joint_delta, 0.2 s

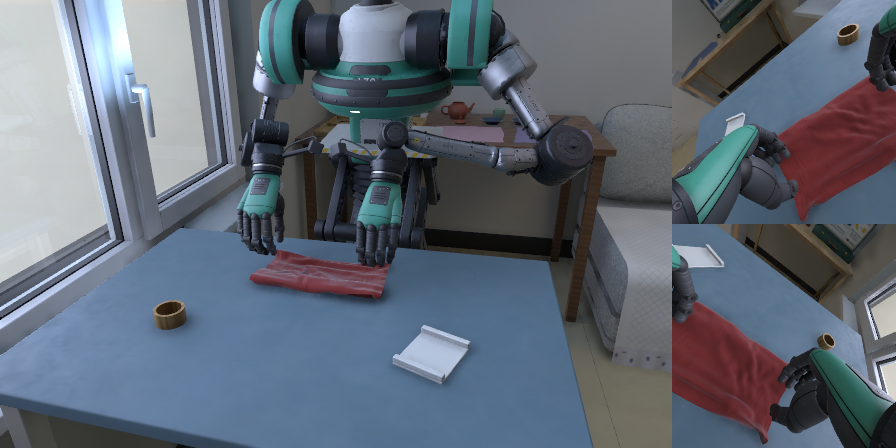R joints -6 22 -20 136 5 -89 32, 352 -136 59, -13 6 -99, 99 0 -13, 31, tips 15 24 125, 21 70 125, 4 70 126, -12 71 121, -28 73 110. L joints 32 40 -63 131 15 -91 71, 347 60 56, -14 -5 -99, -99 0 14, 32, tips 15 -24 124, 21 -71 125, 4 -70 125, -12 -71 122, -28 -73 110. Torso joints 263. Base. Camera 1180 264 478, -88 -29 -39, -30 95 -3

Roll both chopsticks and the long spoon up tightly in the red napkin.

R520495500467489559497510t500495500i500505500m500505500r500504500l500505500 L509498508464467557491511t500505500i500495500m500495500r500495500l500496500 B500500500
